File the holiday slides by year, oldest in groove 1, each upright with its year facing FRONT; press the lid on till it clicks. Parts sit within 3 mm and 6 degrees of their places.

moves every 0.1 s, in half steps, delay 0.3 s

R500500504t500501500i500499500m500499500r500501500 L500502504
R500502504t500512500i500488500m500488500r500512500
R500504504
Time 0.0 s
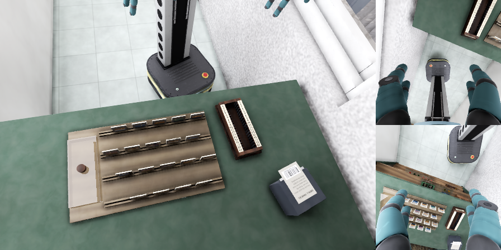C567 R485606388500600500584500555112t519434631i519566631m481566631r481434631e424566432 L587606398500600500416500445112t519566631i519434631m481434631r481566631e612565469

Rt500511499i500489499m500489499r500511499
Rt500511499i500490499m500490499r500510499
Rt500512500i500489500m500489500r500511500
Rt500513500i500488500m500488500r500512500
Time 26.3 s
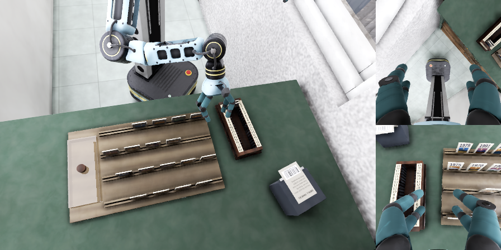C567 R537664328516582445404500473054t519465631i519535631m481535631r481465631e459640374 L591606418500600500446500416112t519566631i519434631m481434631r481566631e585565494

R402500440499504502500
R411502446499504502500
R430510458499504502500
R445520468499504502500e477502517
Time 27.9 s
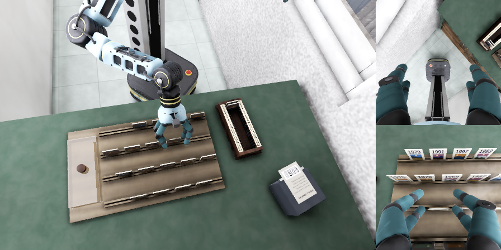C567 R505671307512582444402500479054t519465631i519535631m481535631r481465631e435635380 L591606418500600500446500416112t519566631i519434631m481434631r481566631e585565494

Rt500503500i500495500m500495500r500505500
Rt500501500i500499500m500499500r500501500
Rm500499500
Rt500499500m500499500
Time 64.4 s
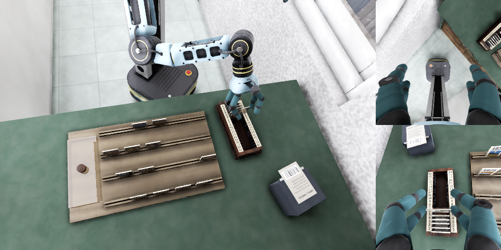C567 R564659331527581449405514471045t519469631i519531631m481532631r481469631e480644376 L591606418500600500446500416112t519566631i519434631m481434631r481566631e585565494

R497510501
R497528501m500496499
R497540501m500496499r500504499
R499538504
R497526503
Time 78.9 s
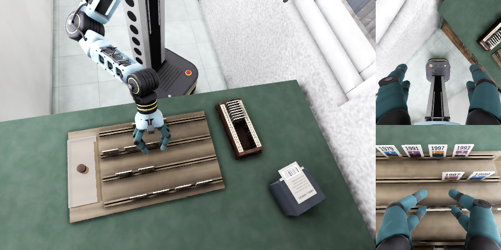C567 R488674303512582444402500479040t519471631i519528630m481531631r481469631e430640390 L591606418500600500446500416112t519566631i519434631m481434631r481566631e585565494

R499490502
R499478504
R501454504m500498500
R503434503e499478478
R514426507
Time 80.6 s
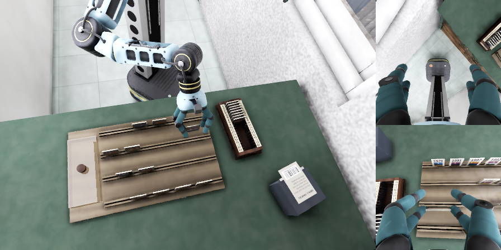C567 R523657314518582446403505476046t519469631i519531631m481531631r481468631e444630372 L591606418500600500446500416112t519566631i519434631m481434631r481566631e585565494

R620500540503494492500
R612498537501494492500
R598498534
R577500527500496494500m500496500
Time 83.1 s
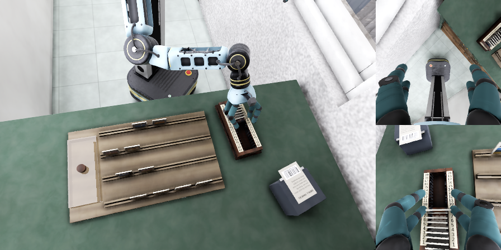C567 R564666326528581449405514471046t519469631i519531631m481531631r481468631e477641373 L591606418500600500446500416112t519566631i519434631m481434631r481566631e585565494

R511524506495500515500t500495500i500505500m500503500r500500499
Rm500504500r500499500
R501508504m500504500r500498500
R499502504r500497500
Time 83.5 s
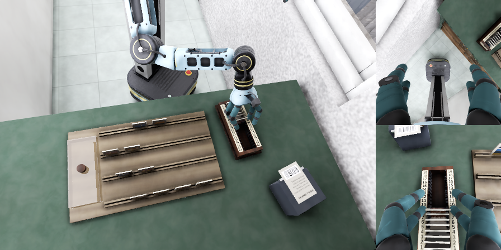C567 R566670327520582446404504471050t519467631i519533631m481531631r481467631e482641374 L591606418500600500446500416112t519566631i519434631m481434631r481566631e585565494

Rr500497500
hold
hold
R499494502t500503500i500496500m500496500r500504500
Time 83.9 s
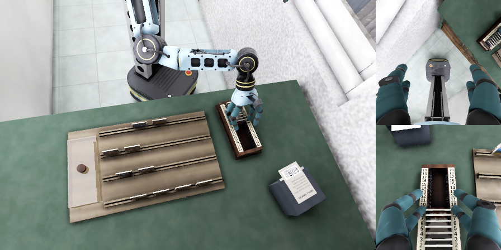C567 R566672327517582445404500471057t519463631i519536631m481536631r481466631e484641375 L591606418500600500446500416112t519566631i519434631m481434631r481566631e585565494

R499486502t500506499i500491499m500491499r500510499
R497468501t500502500i500497500m500497500r500503500
R494458494t500499500i500502500m500502500r500497500
R480458474500502500500m500504500r500496500
R465468450m500503500r500497500e485476478
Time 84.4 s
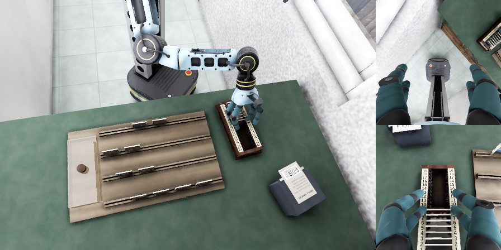C567 R566671327517582445404500471049t519467631i519532631m481532631r481469631e484641375 L591606418500600500446500416112t519566631i519434631m481434631r481566631e585565494

R450482425500504500500m500501500e473476476
R440492411e468476476
R434498403500504500500e469478481
R433498400e474476483
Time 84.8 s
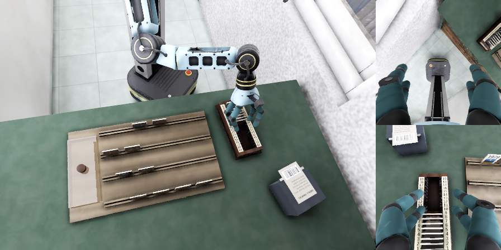C567 R563664321516582445404500472053t519465631i519535631m481535631r481465631e483639372 L591606418500600500446500416112t519566631i519434631m481434631r481566631e585565494

R431498400498504499500e481476483
R431498400498506499500e484476484
R431500400e493474485
R433500400497504501500
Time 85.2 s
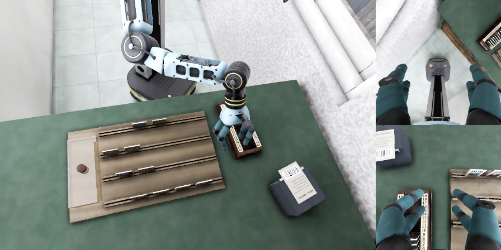C567 R551664304515582446403500474054t519465631i519535631m481535631r481465631e477635369 L591606418500600500446500416112t519566631i519434631m481434631r481566631e585565494

R437500408497504501500
R444502419
R455510435498504499500
R466518452
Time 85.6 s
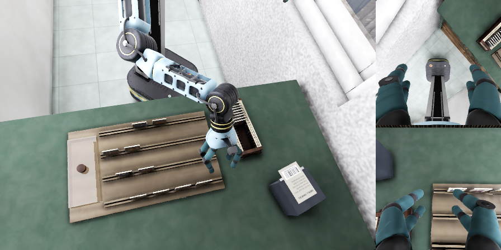C567 R540664285514582445403500476054t519465631i519535631m481535631r481465631e475630366 L591606418500600500446500416112t519566631i519434631m481434631r481566631e585565494

R478524471
R489528488
R496522499
hold
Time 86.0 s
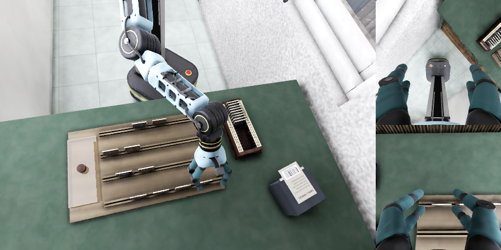C567 R532666274513582445402500478054t519465631i519535631m481535631r481465631e477627365 L591606418500600500446500416112t519566631i519434631m481434631r481566631e585565494

hold
hold
hold
R498508499
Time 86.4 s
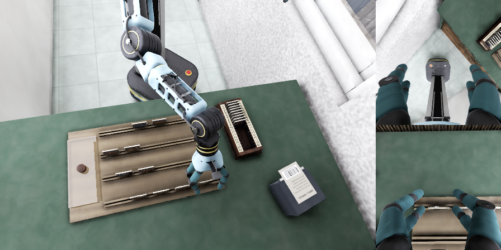C567 R531669272512582444402500479054t519465631i519535631m481535631r481465631e478627365 L591606418500600500446500416112t519566631i519434631m481434631r481566631e585565494

R499518497
R498524499
R497522501t500504500i500496500m500496500r500504500
R499516504i500495500m500495500r500505500
R499510504i500497500m500497500r500504500
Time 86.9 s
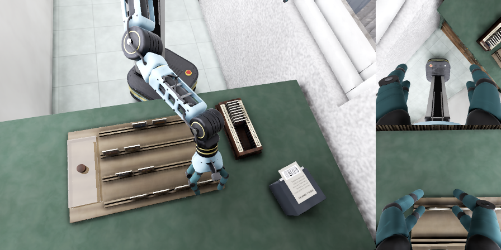C567 R531671272513582444402500479054t519465631i519535631m481535631r481465631e479627365 L591606418500600500446500416112t519566631i519434631m481434631r481566631e585565494

R499504504t500503500i500495500m500495500r500505500
Rt500501500i500499500m500499500r500501500
Rm500499500r500501500
Rt500499500i500501500
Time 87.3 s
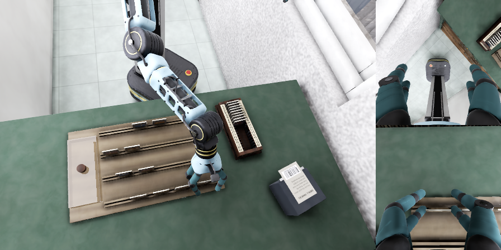C567 R531674272512582444402500479047t519469631i519531631m481532631r481468631e480628365 L591606418500600500446500416112t519566631i519434631m481434631r481566631e585565494

Rm500499500
hold
hold
R499490504
R499478504
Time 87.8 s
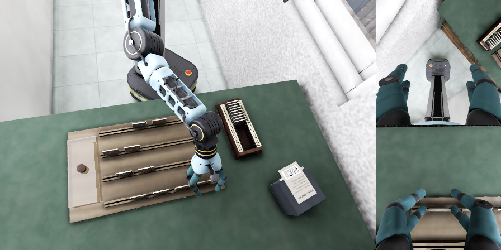C567 R531674272512582444402500479045t519469631i519530631m481532631r481468631e480628365 L591606418500600500446500416112t519566631i519434631m481434631r481566631e585565494

R499454504
R500434506
R507426515
R517432531501498498500
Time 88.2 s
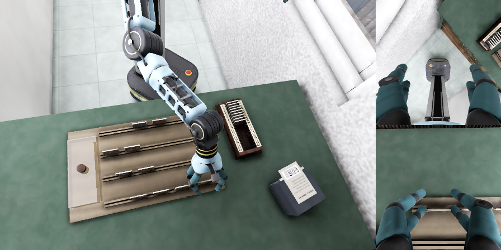C567 R531672272512582444402500478045t519469631i519531631m481532631r481468631e479627365 L591606418500600500446500416112t519566631i519434631m481434631r481566631e585565494

R536450559501498496500e484502498
R553470584502496494500r500502500e482514504
R566488603503496492500e487522508
R570496609503496492500m500498499
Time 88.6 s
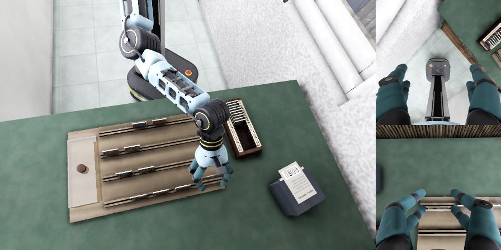C567 R533660275513582444402501478045t519469631i519531631m481532631r481468631e477626364 L591606418500600500446500416112t519566631i519434631m481434631r481566631e585565494

R571500612503496492500
R572502614503494491500r500503499
R572502614505494491500
R571502612505494491500m500497500e526524516
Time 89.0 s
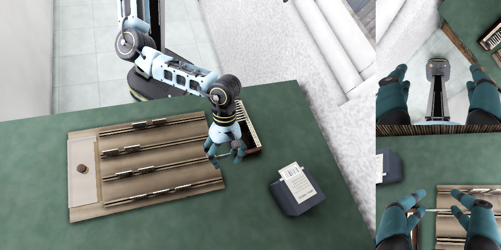C567 R544657292518581445403505476045t519469631i519531631m481532631r481468631e474629365 L591606418500600500446500416112t519566631i519434631m481434631r481566631e585565494

R567502604505496493500e531518515
R561502593503496492500
R548502574
R533506556501498496500r500503500
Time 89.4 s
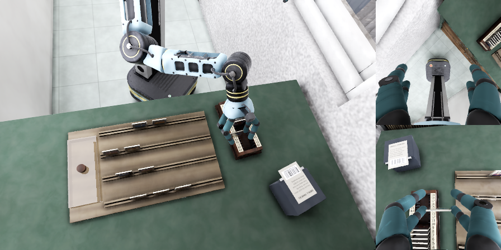C567 R557657311524581447404510473045t519469631i519531631m481532631r481469631e476634368 L591606418500600500446500416112t519566631i519434631m481434631r481566631e585565494

R520510534m500496500
R510514520501498498500
hold
R501506504
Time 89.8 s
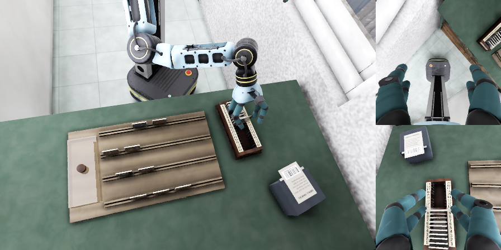C567 R565657323527581448405513472045t519469631i519531631m481532631r481468631e480637371 L591606418500600500446500416112t519566631i519434631m481434631r481566631e585565494

Rr500504500
hold
hold
R499518502
R499536502
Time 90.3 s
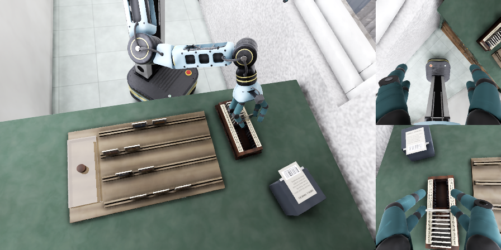C567 R566659324528581448405514471045t519469631i519531631m481531631r481468631e480638372 L591606418500600500446500416112t519566631i519434631m481434631r481566631e585565494

R499540502m500496500r500504499
R499532504
R495518502
R493512502r500504499
R492506499
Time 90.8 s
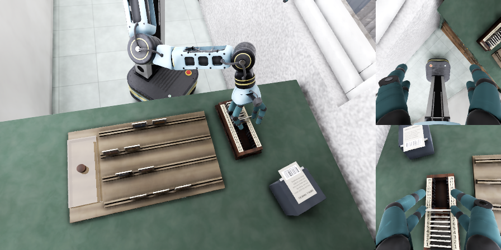C567 R566663324527581448405514471045t519469631i519531631m481531631r481468631e480640373 L591606418500600500446500416112t519566631i519434631m481434631r481566631e585565494

R492506499
R496508501499500502500m500495499
R501512504498500506500
R508518507495500513500r500505500
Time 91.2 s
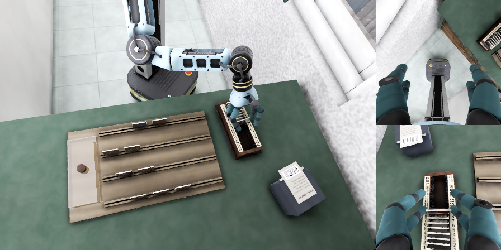C567 R565666324528581448405514471045t519469631i519531631m481532632r481469631e479641373 L591606418500600500446500416112t519566631i519434631m481434631r481566631e585565494

R513524507493500519500t500497500i500504500m500500499r500502500
R513528507495500520500m500501499r500501500
R511524506495500515500t500495500i500505500m500503499r500499500
R504516506497500509500m500503500
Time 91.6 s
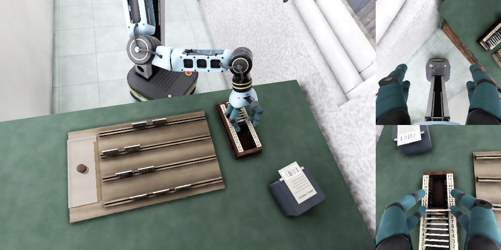C567 R565668324525581447405511471045t519469631i519531631m481531631r481468631e480641374 L591606418500600500446500416112t519566631i519434631m481434631r481566631e585565494

Rm500503500r500498500
Rm500503500r500497500
Ri500501500r500497500
hold
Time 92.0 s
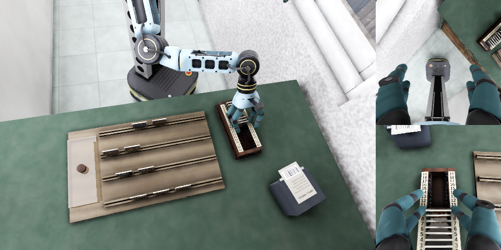C567 R567672324517582445404500471055t519464631i519535631m481533630r481467631e485641375 L591606418500600500446500416112t519566631i519434631m481434631r481566631e585565494

hold
R499494502t500501500i500499500m500499500r500501500
R499484502r500501500e503490492
R497468503e502486488
R489458502
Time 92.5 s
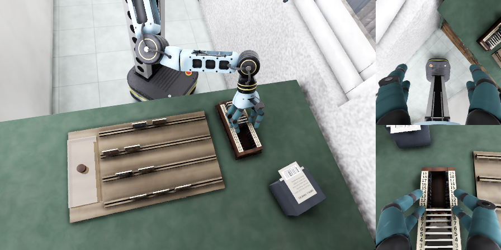C567 R567672325516582445404500471056t519464631i519536631m481536630r481464631e485641375 L591606418500600500446500416112t519566631i519434631m481434631r481566631e585565494

R463458502500502500500
R436468501
R408482502500504500500
R391492502
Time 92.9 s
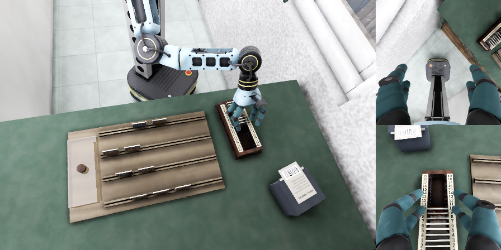C567 R566667325517582445404500471055t519464631i519535631m481535630r481465631e485639373 L591606418500600500446500416112t519566631i519434631m481434631r481566631e585565494

R381498501502504501500e389482491
R379500500502504501500e382468493
R377502501501504503500
R379502502499504502500e384460510
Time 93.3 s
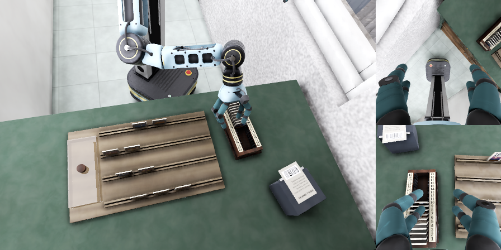C567 R550663325516582445404500472055t519464631i519535631m481535630r481465631e472639371 L591606418500600500446500416112t519566631i519434631m481434631r481566631e585565494

R380500503499504502500e397488534
R379500502501504503500e409512555
R377500501501506503500e415522568
R375502501
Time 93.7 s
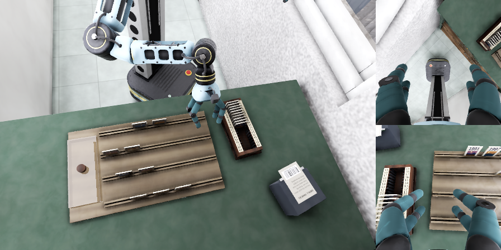C567 R529664324515582444403501474055t519464631i519535631m481535630r481465631e450633371 L591606418500600500446500416112t519566631i519434631m481434631r481566631e585565494

R383502501499506502500
R394504501
R413512499499506504500
R434520500
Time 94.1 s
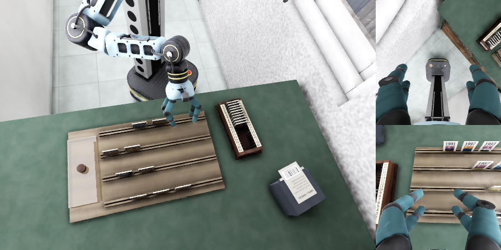C567 R509663324515582445403501476055t519464631i519535631m481535630r481465631e434636382 L591606418500600500446500416112t519566631i519434631m481434631r481566631e585565494

R460528501e481504531
R478532503e487500519
R490524503
hold
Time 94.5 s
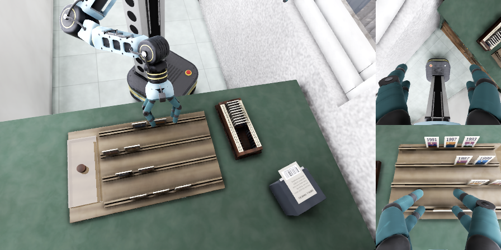C567 R495665324513582444402500478055t519464631i519535631m481535630r481465631e426639394 L591606418500600500446500416112t519566631i519434631m481434631r481566631e585565494

hold
hold
hold
R499510504
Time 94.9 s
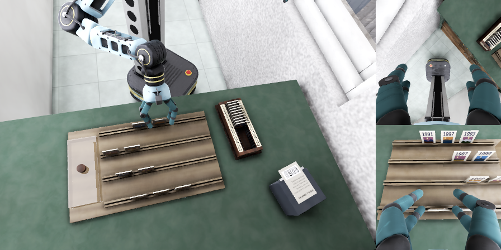C567 R493669324512582444402500478055t519464631i519535631m481535630r481465631e424639397 L591606418500600500446500416112t519566631i519434631m481434631r481566631e585565494

R498518506
R498524506
R498522506t500505500i500496500m500496500r500504500
R499516504t500504500i500495500m500495500r500505500
R499510502i500496500m500497500r500503500
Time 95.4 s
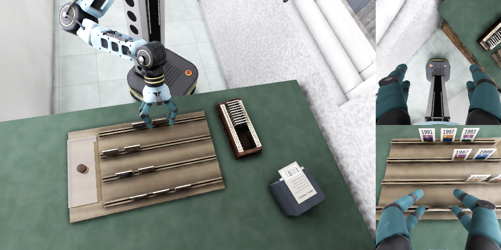C567 R493671325512582444402499478055t519464631i519535631m481535630r481465631e424640398 L591606418500600500446500416112t519566631i519434631m481434631r481566631e585565494

R499506502t500503500i500495500m500496500r500505500
Rt500506499i500491498m500491499r500510498
Rt500501500i500501500m500499500r500501500
Rt500498500i500503500
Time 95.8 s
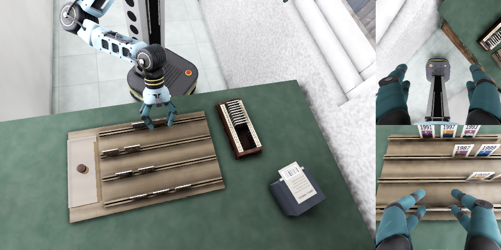C567 R493674325512582444402499478047t519468631i519531631m481532631r481468631e424640399 L591606418500600500446500416112t519566631i519434631m481434631r481566631e585565494

Rt500497501m500500501
Rm500499501
hold
R499494502m500498500
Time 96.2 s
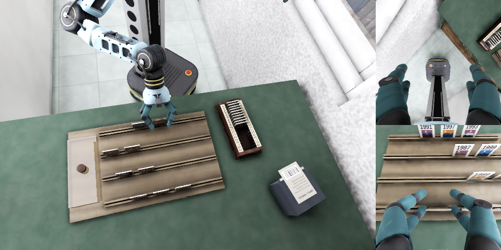C567 R493674325512582444402500478044t519470631i519530631m481532631r481468631e424640399 L591606418500600500446500416112t519566631i519434631m481434631r481566631e585565494

R499484502
R499462502m500497500
R501438503e502488477
R512428502r500502500e506484466
R525428502501500498500m500497499e514480454
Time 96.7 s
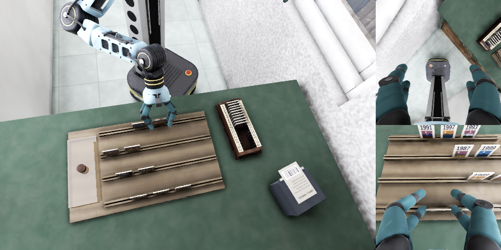C567 R493673325512582444402500478046t519469631i519531631m481532632r481468631e424640399 L591606418500600500446500416112t519566631i519434631m481434631r481566631e585565494

R555446500501498496500e529476436
R588464497502498494500
R615482498500496494500
R626492497501496492500r500503499
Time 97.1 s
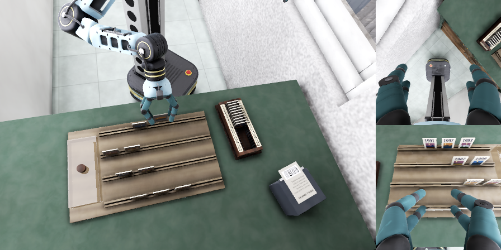C567 R494662325512582444402500478046t519469631i519531631m481532632r481468631e425638394 L591606418500600500446500416112t519566631i519434631m481434631r481566631e585565494

R628498498501496492500
R627498496501496492500r500504499e595494440
R627498496501496492500e611522461
R630500497501494490500
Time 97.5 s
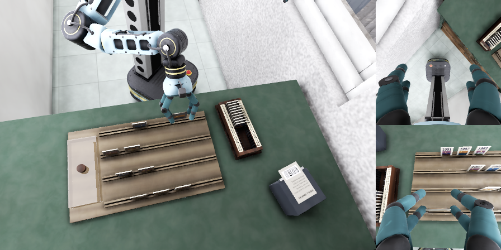C567 R512657324516582445403503477046t519469631i519531631m481531631r481468631e434632379 L591606418500600500446500416112t519566631i519434631m481434631r481566631e585565494

R633500500501494490500
R635498501501492490500r500504500
R628496502501494490500m500497499
R616496502499494491500
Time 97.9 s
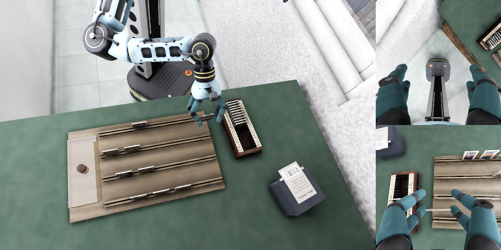C567 R534657322519582446403507476046t519469631i519531631m481532631r481468631e452633371 L591606418500600500446500416112t519566631i519434631m481434631r481566631e585565494

R594498503498496493500
R571502502498496493500m500496500
R545508503499496496500
R526512505
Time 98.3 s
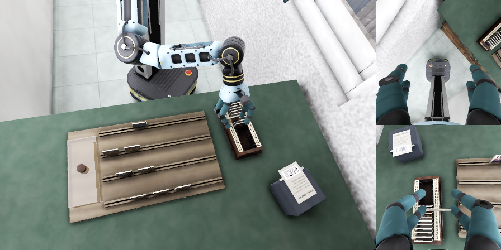C567 R556657322524582448404512474046t519469631i519531631m481532631r481469631e473637370 L591606418500600500446500416112t519566631i519434631m481434631r481566631e585565494

R511512504
hold
hold
Rr500504500
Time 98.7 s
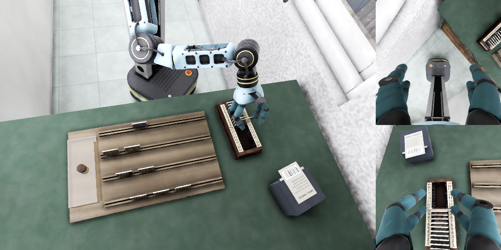C567 R566657322527581449405514472046t519469631i519531631m481532631r481469631e482638371 L591606418500600500446500416112t519566631i519434631m481434631r481566631e585565494

Rm500495500
R501502504
R501514504m500495499r500505499
R501532504
R499540504e495506502
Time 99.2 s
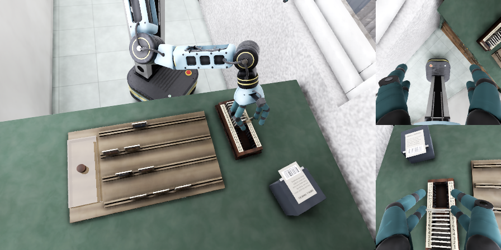C567 R567658322528581448405514471046t519469631i519531631m481531631r481468631e482638372 L591606418500600500446500416112t519566631i519434631m481434631r481566631e585565494

R499536504
R497524501
R493514502
R491508501
